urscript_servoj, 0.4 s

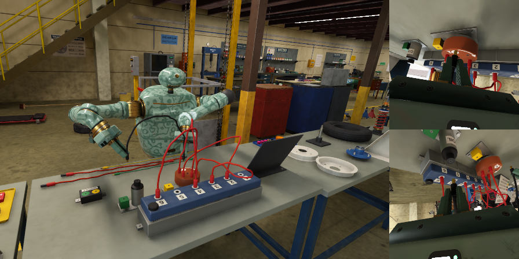R joints 114 75 -87 83 144 -81 -21, 593 -415 230, 47 53 -71, -76 65 -1, 12. L joints 127 4 -111 110 75 -66 111, 519 -101 138, 60 -35 -72, 50 87 -1, 11. Torso joints 213. Base. Camera 1465 -624 627, -81 50 -31, 50 86 6
servoj([1.9926, 1.3066, -1.5173, 1.4415, 2.5168, -1.4224, -0.3625]) # right
rq_move(227) # right
servoj([2.2117, 0.0766, -1.9449, 1.9114, 1.3067, -1.1544, 1.9355]) # left
rq_move(229) # left
set_torso([0.213])
set_base([0.000, 0.000, 0.0000])

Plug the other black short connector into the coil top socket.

servoj([1.9414, 1.2548, -1.6133, 1.4549, 2.4599, -1.2260, -0.4528]) # right
rq_move(254) # right
servoj([2.1347, 0.0241, -1.9565, 1.6064, 1.3440, -1.0070, 1.6487]) # left
rq_move(254) # left
set_base([0.000, 0.000, -0.0004])
